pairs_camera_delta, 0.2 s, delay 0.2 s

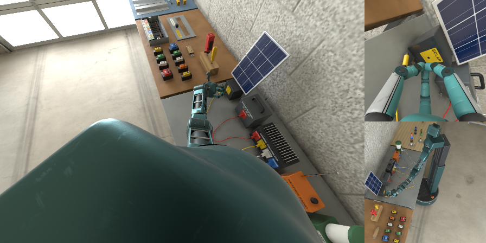R 261 -197 882, 85 0 53, 46 51 -73, 0, tips 0 -8 153, 6 3 153, -7 4 153. Base. Head 41 64. Camera 769, 0 -44 -90

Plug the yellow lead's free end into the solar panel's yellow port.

position x=-3 y=-1 z=+3 rotation rx=-0.3 ry=-2.8 rz=-4.8 grip=+10 thumb thumb_x=+0 thumb_y=-8 thumb_z=-1 index index_x=+7 index_y=+5 index_z=-1 middle middle_x=-6 middle_y=+4 middle_z=-1 | base forward=+0 left=+0 turn_left=+0.0
